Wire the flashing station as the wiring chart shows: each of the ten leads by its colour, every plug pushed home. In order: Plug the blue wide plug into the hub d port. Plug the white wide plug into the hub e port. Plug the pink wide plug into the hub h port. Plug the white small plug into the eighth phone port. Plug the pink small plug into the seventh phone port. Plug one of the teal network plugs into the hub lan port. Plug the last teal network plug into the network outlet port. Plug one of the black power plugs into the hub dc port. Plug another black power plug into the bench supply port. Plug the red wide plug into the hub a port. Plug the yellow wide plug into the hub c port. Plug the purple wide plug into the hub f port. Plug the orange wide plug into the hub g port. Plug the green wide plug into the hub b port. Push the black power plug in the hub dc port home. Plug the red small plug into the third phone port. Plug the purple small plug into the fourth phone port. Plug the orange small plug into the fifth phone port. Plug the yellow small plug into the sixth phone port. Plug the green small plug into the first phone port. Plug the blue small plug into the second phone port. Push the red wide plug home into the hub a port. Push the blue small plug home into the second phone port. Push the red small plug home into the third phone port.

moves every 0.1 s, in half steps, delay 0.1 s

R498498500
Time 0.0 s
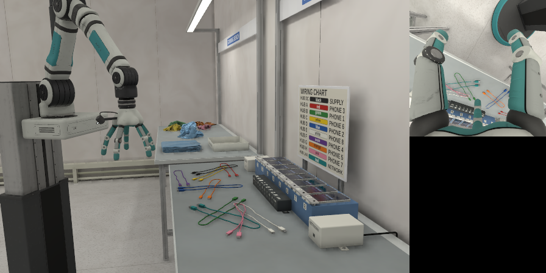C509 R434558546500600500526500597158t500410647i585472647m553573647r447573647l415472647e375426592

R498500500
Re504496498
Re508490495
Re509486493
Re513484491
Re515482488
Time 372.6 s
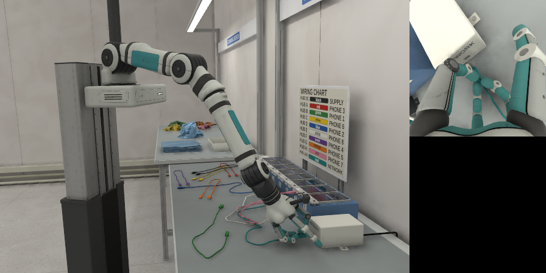C509 R573622508555583505417556493010t500489630i593470643m509510632r490511632l407470643e488489543

R508500501
R506498501
R504500504
R504498504500500498500
R504498502
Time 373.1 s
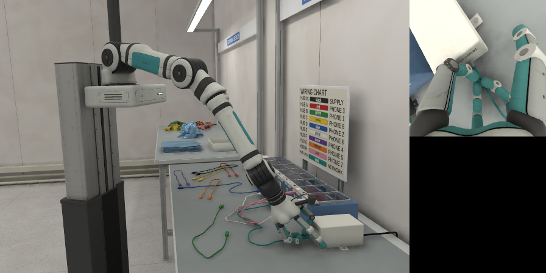C509 R576623508554584506416554491010t500489630i593470643m509510632r490511632l407470643e488493544

R504498500500500496500
R504496502501498494500m498499499
R504494502501498490500
R502494502501500490500
R502496502501500490500
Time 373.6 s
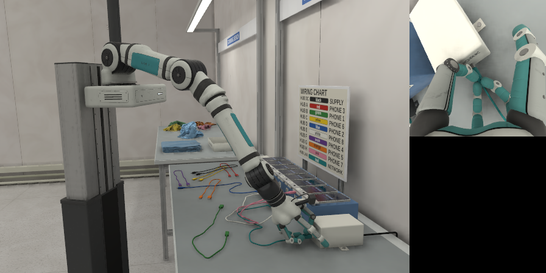C509 R577622508558581507419559491011t500489630i593470643m509511632r491511632l407470643e487494544

hold
R502496502
hold
hold
R500496504501498494500i501500500
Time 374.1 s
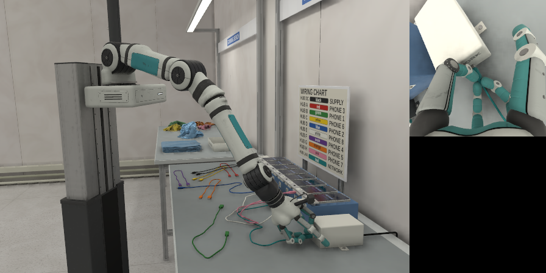C509 R578622508561579507421561491011t500489630i593470643m509511632r491511632l407470643e487494544

R500496504501498490500t500499501i506498497r502499499l495498498
R502498502501500486500t500498502i511496493m499500500r501500500l487496492
R504496502502500484500t500497502i513496491m499501500l487496491
R506496501503498486500t500497502i512496491r501500501l488496491
R510494503501498490500i509497493l490497492
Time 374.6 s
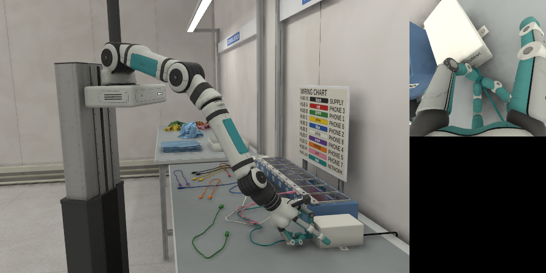C509 R579622508569572509429569491014t500487632i604466636m509513633r491513632l395466636e486496542

R514494503499500492500i506498495
R518494504499500494500i504499496
R523494506i503499498m499497499
R527492505500500496500r502496499
R527494505m498496499r502495499
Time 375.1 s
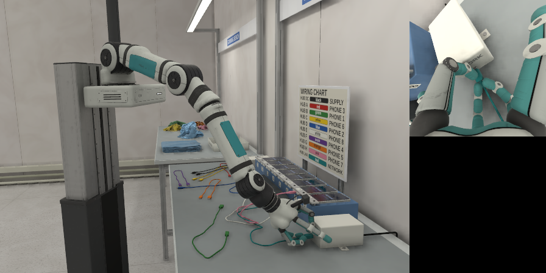C509 R579621508572569509431572492017t500486632i613463629m510515633r490515633l387464629e485498542

R529494505m498495499
R523498506t500495504r503494499
R525500506t500494504m497495499r503494498
Rt500493505m497494499r503493498
Rt500493505r504493498
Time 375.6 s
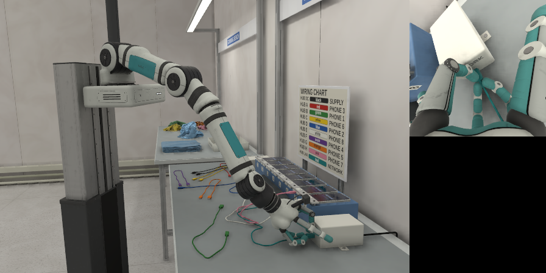C509 R580621508573568509432573492014t500489630i613463629m510513633r490514633l387464629e485500543

Rt500492505
Rt500492505
R525498506t500490505m498497499r503495498
R510498503t500485505m500501499r501499498
R498496500t500480506m503505500r499503499
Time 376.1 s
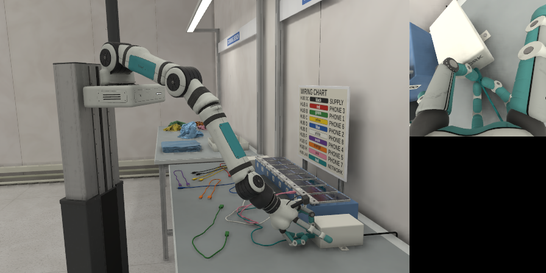C509 R580621508573568509433574492013t500487631i613463629m510511632r490512633l387464629e485500543

R496492502t500477505m505509500r497507499
R504486504t500478505m505508501r496508500
R510480503t500481504r496506501
R512478503t500483505
R509480505t500490503
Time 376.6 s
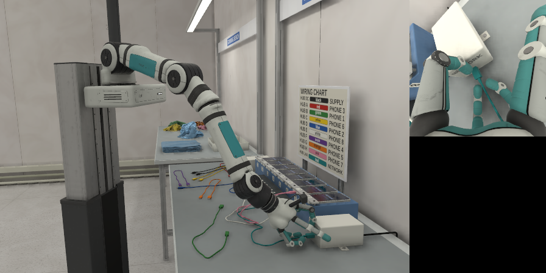C509 R579619508574567509434574491036t500470632i613463629m515520633r486519632l387464629e485497541

R505476506t500494504
R494468503t500496504
R482468502t500500503
R472470499t500508499
R470474497t500510497
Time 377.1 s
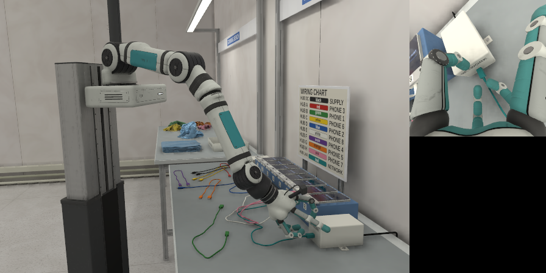C509 R577613508573568509433574491041t500464636i613463629m515520633r486520632l387464629e486488540

R480484498t500509497
R492494501
hold
hold
R498476502t500502500m499499500r501499500
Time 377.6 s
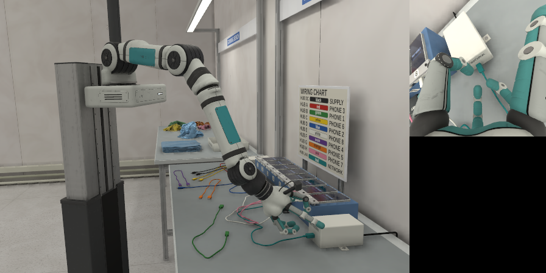C509 R574610508573568509432573491034t500475633i613463629m515520633r486520632l387464629e485483538

R498454502t500501499m499499499
R498436500t500503498i499500501m498497498r502497498l502500502
R498428502t500500499i500500499m499500500r500499500l501500500
R498432502t500502499i499500500m498498499r501498499l501500501
R498450502t500500501i501500499m500500501r500500501l499500499
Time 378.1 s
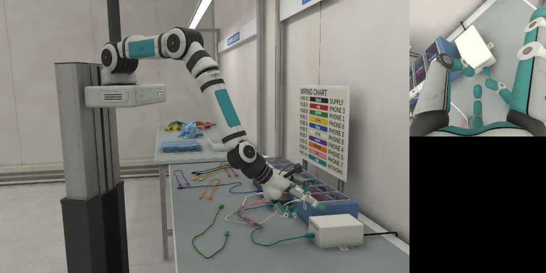C509 R574594508573568508433573491030t500477632i610464631m513519632r487518632l389464631e485466539

R498472500t500501500i502499498m500499500r501499500l498499498
Rt500500501i502499498m501501501r500501501
Ri504499496l498499498
hold
B500501500
R498498502l499500499 B497507500
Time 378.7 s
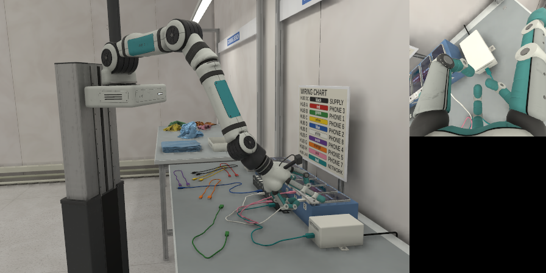C509 R574591508573568509432573491030t500477632i610464632m514519633r487518633l388463630e485463539

Ri503499497 B493515500
R497496506500500500500 B492518500
B494513500
Ri504499496
hold
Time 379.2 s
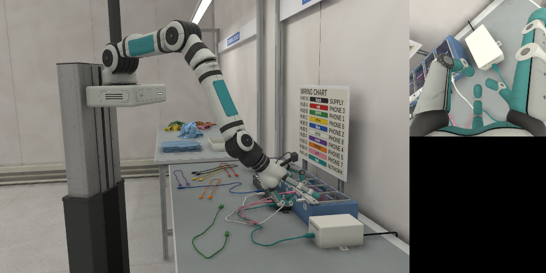C509 R573591516573568509432573491030t500477632i610464632m514519633r487518633l389464631e484463546

Rl498499498
hold
hold
Rl499500499
hold
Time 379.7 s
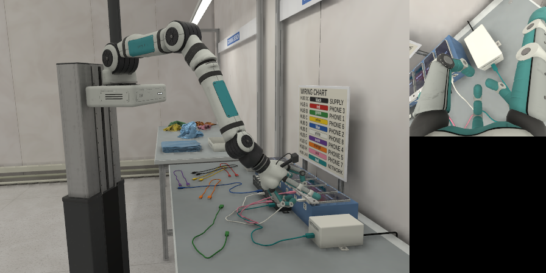C509 R573591514573568509432573491030t500477633i611464631m514519633r487518633l387463629e484464546

hold
hold
R488500523500496500500
R479502548500492500500l498499498
R473504571500488500500
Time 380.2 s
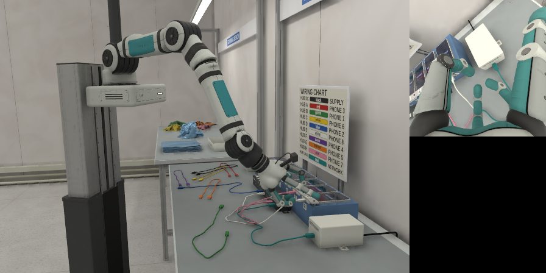C509 R572591516572568510432573491030t500477633i611464631m514519633r487518633l389464631e484463546

R464506586500484502500
R461506594498476504500l499500499
R461506596498468504500
R461504596498458504500
R461502596498448504500
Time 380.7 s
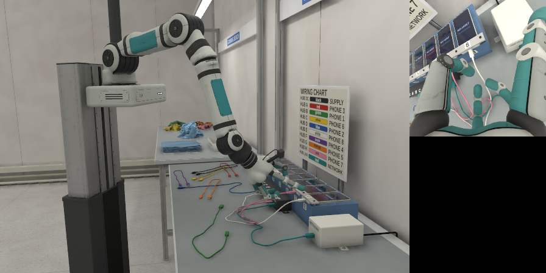C509 R563593540568570523434571477030t500477633i611464631m514519633r487518633l388464630e486457551

R461502594499442506500
R461500594499438506500l498499498
R461500596496436504500
R463500596494436505500
R463500596494438505500l499500499
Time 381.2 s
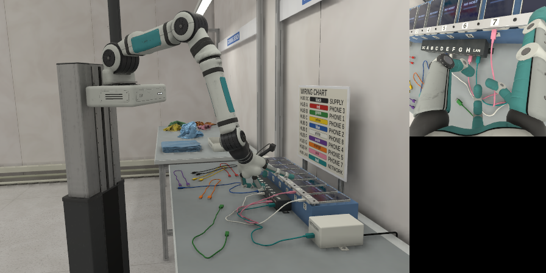C509 R552594568544574551453567443030t500477633i611464631m514519633r487518633l388464630e490454557

R463500596494438505500
R461500598494438505500
R463500598494438503500
R463500598494438501500
R463500598494438501500l498499498
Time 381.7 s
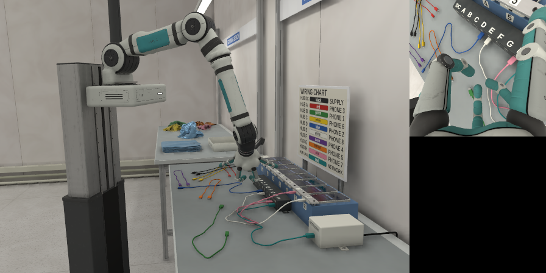C509 R541595596506579562493562422030t500477633i611464631m514519633r487518633l389464631e497453572

R461500598494438501500
R463500598494440499500
R463500598496440496500l499500499
R461500598496438496500
R459500598496440496500
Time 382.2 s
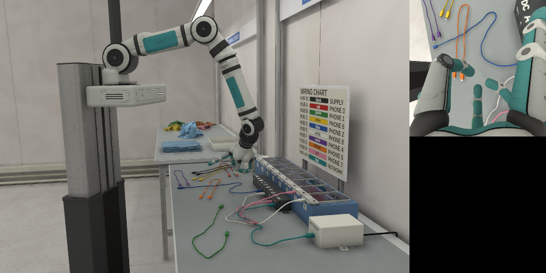C509 R530596623473582550540557428030t500477633i611464631m514519633r487518633l387463629e502452595

R459500598496440496500
R461500598495440494500
R461500598495440494500l498499498
R460498600497440494500
R460500600499440494500
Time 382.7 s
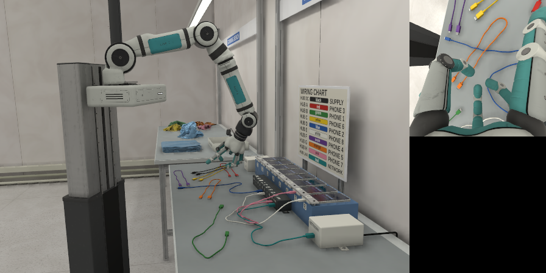C509 R519596651454586523576551461030t500477633i611464631m514519633r487518633l388464631e500453624

R457500599499440494500l500500499
R457500599499440494500
R459500598501440494500
R459500598501440494500l497499497
R457506597501444494500l496499496
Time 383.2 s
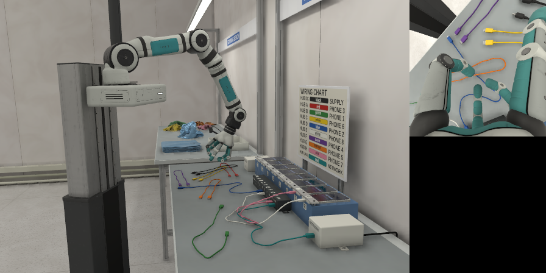C509 R509597678454589494588546511030t500477633i611464631m514519633r487518633l391465632e489457650

R457514595503452494500l496499496
R459526590504464496500l496499496
R462536588502474498500
R464544582502480498500
R467546576502486498500
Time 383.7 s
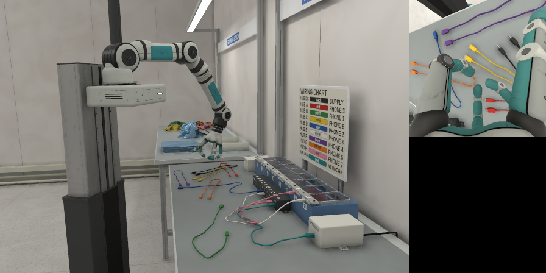C509 R498603704464591478578542547030t500477633i611464631m514519633r487518633l390464632e476469668

R472538563502490498500
R478528546504494500500
R488514523504496500500
hold
hold
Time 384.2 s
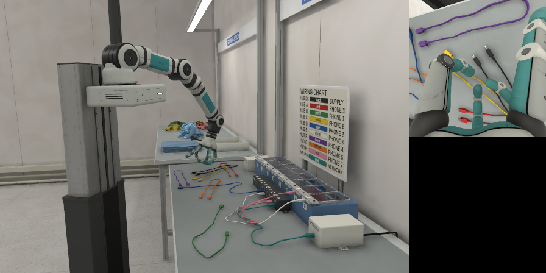C509 R492613720467591475573541555030t500477633i611464631m514519633r487518633l389464631e468486674

R500498498500502500500
hold
hold
hold
hold
R497496494
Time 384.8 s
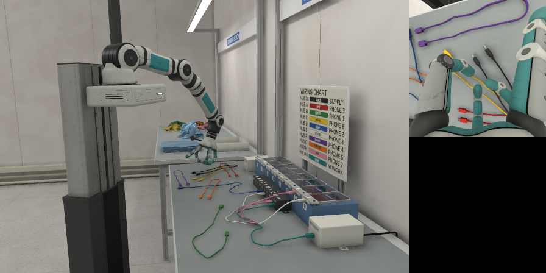C509 R492613720467591476573541554030t500477633i611464631m514519633r487518633l389464631e468486674

hold
R500498496
hold
hold
hold
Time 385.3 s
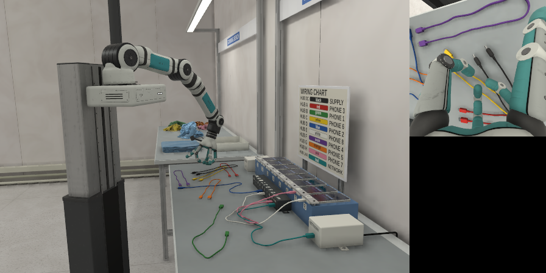C509 R492613719467591476573541554030t500477633i611464631m514519633r487518633l389464631e469486674

R493502495500488500500
R491506489500474500500
R486512485500460500500
R484516483500452500500
R484522483500452500500
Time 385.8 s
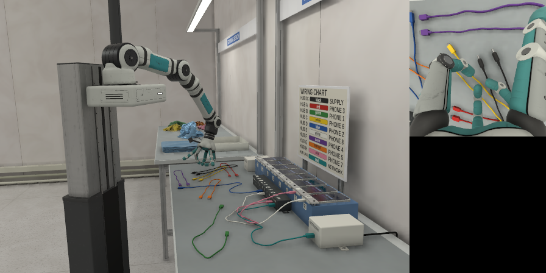C509 R491615717474591469558541570030t500477633i611464631m514519633r487518633l389464631e467486675

R488526485500458498500
R491530489500476498500
R495530494500492500500
R500528496
R500522498
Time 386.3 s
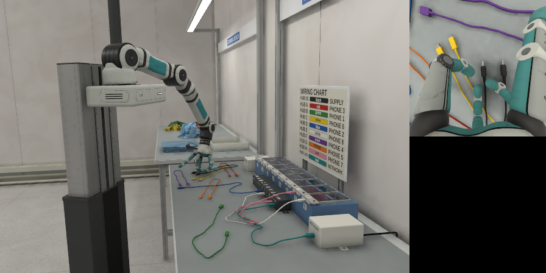C509 R489624715482591463539541582030t500477633i611464631m514519633r487518633l389464631e462494676

R498512500502510500500
R496502500502520500500
R496500498500530500500
R494500499500538500500r499500500
R494500499500542500500
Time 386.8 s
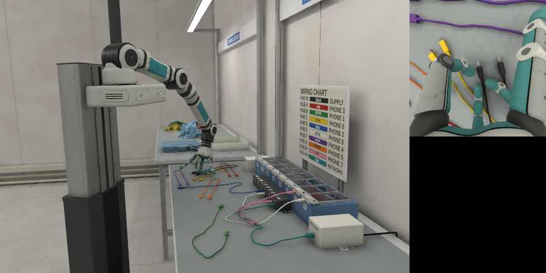C509 R488626716475592468556540573029t500477633i611464631m514518632r488519632l389464631e464496675

R494500499500542500500r498500501
R494498499500534500500m499501500
R496500498500526502500r498500501
R496502496498514502500r498500501
R498504496m499501501
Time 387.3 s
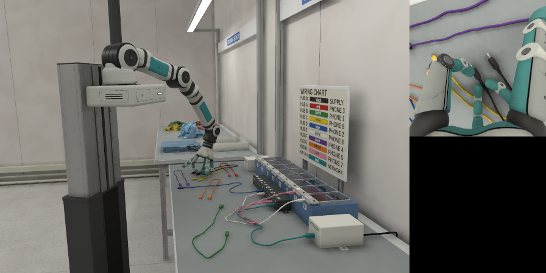C509 R487626717468592476573540555029t500477633i611464631m514518632r487518632l389464631e466495674

R495504494500502500500
hold
Rm500502501r498501501
hold
Rt500502500i502499498m499500501r500499501l498499498
R497504492t500505500m497497500r502497500
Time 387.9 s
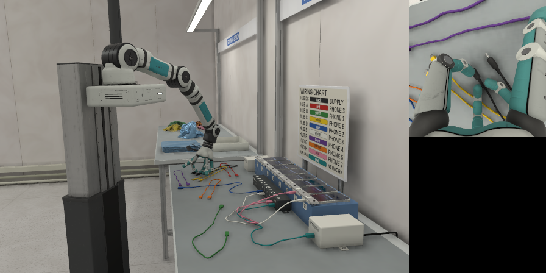C509 R487626717468592476574539555029t500477633i611464631m513518632r487518632l389464631e467494674

R497504490r503496500
Rt500505500m496496500r503496500
R493506491t500505500m496496500r503496500
Rt500505500r503496500
Rt500501500m499500500r501500500
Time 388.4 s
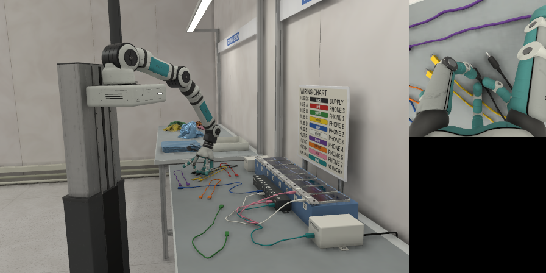C509 R488626716468592477574539555015t500485633i612464630m510512633r490513632l389464631e467494673

Rt500502498i499500501m498498498r502498498l501500500
Rt500503498i496501504m497497498r502498498l504501503
Ri494502506l505502505
Ri493502506l504501503
Ri494502505r502498499l502501502
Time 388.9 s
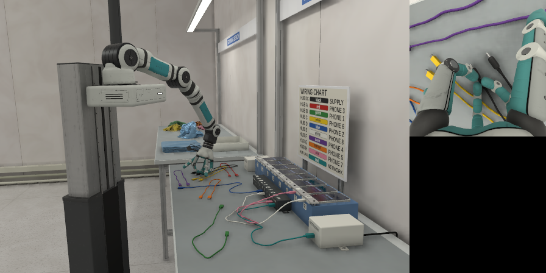C509 R488627716468592477574540555011t500488630i607465635m509511632r491512632l395466636e467495673

hold
Rl504501503
Ri498501501l502501502
hold
hold
Ri497501502
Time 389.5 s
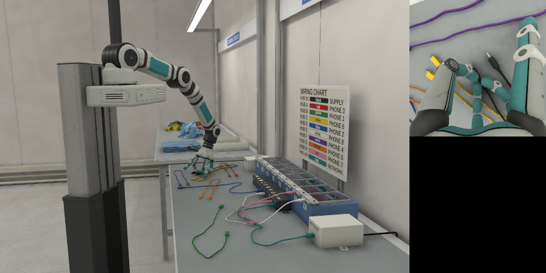C509 R487627716468592476574540555011t500489630i601467639m509511632r491511632l398467639e467495673

R495502494i495501503
R495496494
R495488494i496501502
R498478496i497501502
R498468498i497501502r503499499
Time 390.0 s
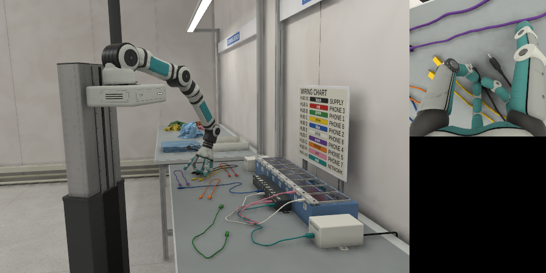C509 R487625716468592476574540554010t500489630i596469642m509510632r490511632l400468640e467494673

R498462498
R498462498i499501500
R498474498t500501500
hold
Ri499500500m497498498
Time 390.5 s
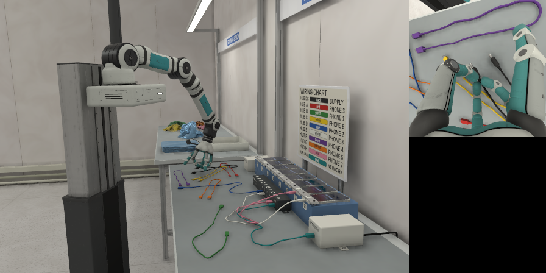C509 R487618716468592476574540554010t500489630i594470643m509510632r491510632l400468640e468484675

Rr503498498
R500498496498498500500
R499494490498490502500i501500500
R500492482498478502500r503499499l498499498
R501488474498468502500i502499499
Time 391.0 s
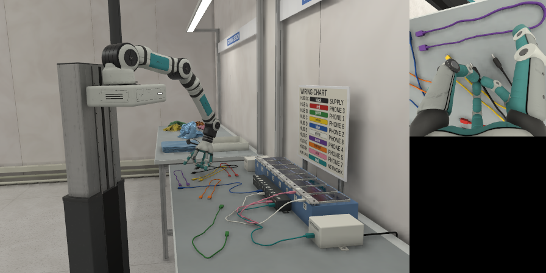C509 R487617714468591473570542558009t500490630i593470643m509510632r491510632l400468640e468484675

R501484466496460504500t500500501i502499499l497499498
R500482464494454505500i503499498m497499499l495498496
R500482464492452505500i504499498r502500499
R500484462492454503500t500499501i504499497l495498496
R502484462494454501500i505498497l494498496
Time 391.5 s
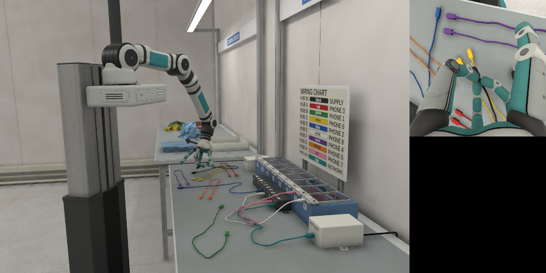C509 R488613705479588458539547579009t500490631i597469641m509510633r491510632l399467639e466480676

R502484462494454501500i506498496m498500499r502500500l493498495
R504486461494454501500i506498496l494498495
R510490461494452501500t500499501i506498496l496499496
R514494460496452500500i505498496l497499497
R516498458498454500500i504499497
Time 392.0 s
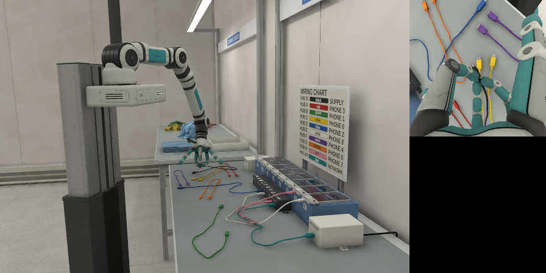C509 R491610694499586449500551586010t500489632i606466635m509510633r491510633l394465635e463471678

R516498456498454498500i503499498l495498496
R518498456500452498500
R520498458500452498500i502499499
R520498458500454498500
R518500456498454498500i502500498m498500499
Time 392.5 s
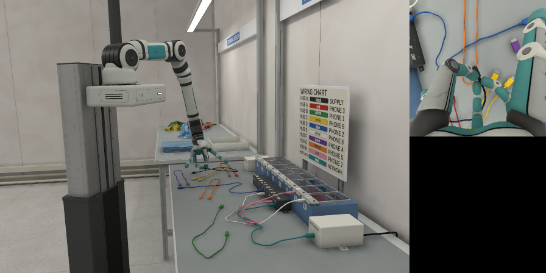C509 R497610683523585453463552577010t500488632i610464632m509510633r491510633l391464633e462463678

R520500456498454498500l498500498
R520500456500454500500
R524500457498452500500i503499497
R526504459498452500500l497499497
R531506463496454500500
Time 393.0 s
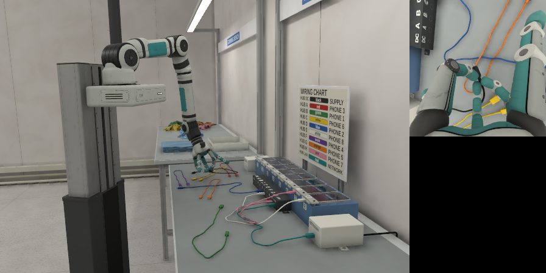C509 R505611670542585468430553549010t500488632i608465633m509511633r491510633l392465634e467458673

R533508467494454503500
R535510468492452503500
R537510468492452501500
R539510470492454501500
R545512471492456501500
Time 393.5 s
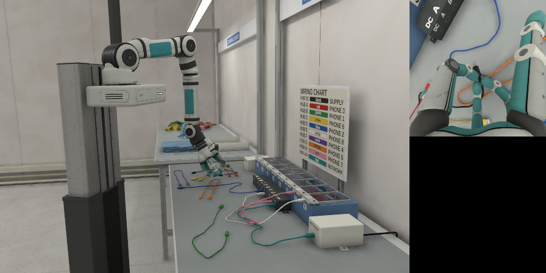C509 R515614663550585482416553513010t500488632i608465633m509511633r491510633l392465634e475459667

R560516478490460499500
R571518487488466499500
R570518495488478497500
R564516502492488497500
R553514505496494498500
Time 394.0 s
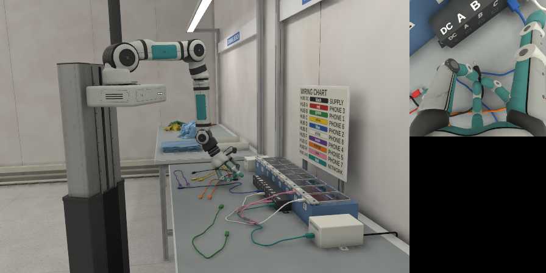C509 R533619659555583489417552482010t500488632i608465633m509511633r491510633l392465634e486465657

R545512506498496498500t500499501i502499498r501501500l495498495
R539512504r502501500
R534510503m498500499
R520504502t500499500i504499496l497499498
hold
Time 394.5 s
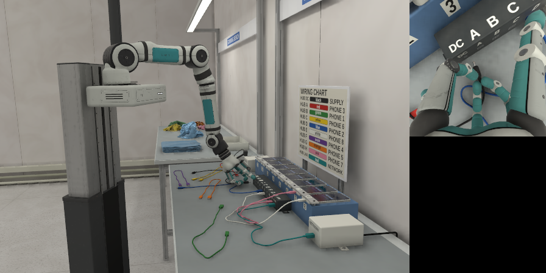C509 R545623661556582489418553479011t500488633i608465634m509511633r491510633l391464633e489472653

Rm497499499r503501500l496499496
Ri502499498m497499498r503501499l497499497
R498498498m496499498
hold
Rr503501499
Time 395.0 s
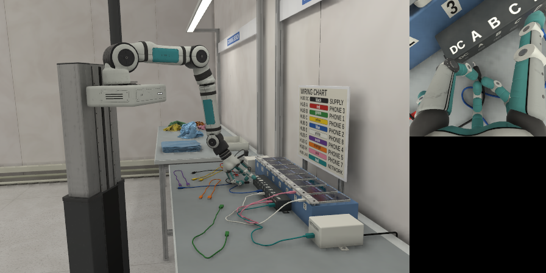C509 R545623661556582489418553479012t500487633i607465634m509511634r491511633l387463629e489473653

Rm496498497
R500498498502498498500r504501499
R500498500506494497500m495498497
R502498500510488495500
R504498500511484493500
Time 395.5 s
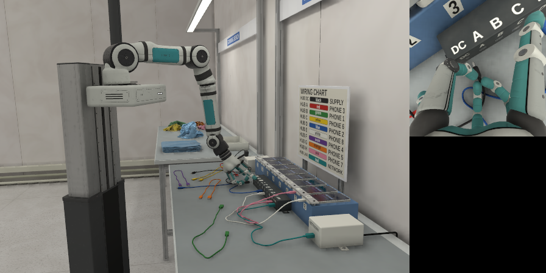C509 R546623661557582493419554478012t500487633i607465634m509511633r491511633l387463629e490473652

R504498500511484493500
R502498500509486493500m495497497
R500498498508492495500r505500499
Rm494497496r505500498
hold
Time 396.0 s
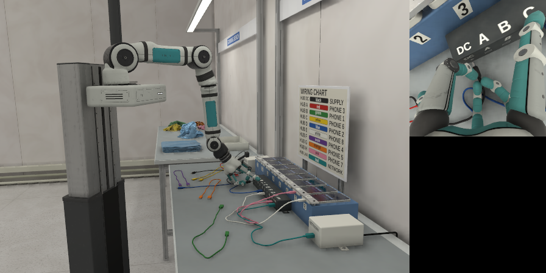C509 R547623662561579507425561474011t500487633i607465634m509511633r491511633l387463629e493473648

hold
hold
R502500500500500500500
R504502500500500502500
R504500500m494497495r506501498
R506498499m493497495
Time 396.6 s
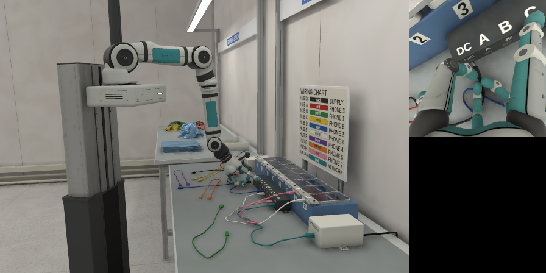C509 R547624662561579507424560474011t500487633i607465634m509511633r492511633l387463629e493474648

R506500499
R504500500
R504498500
R506498499
hold
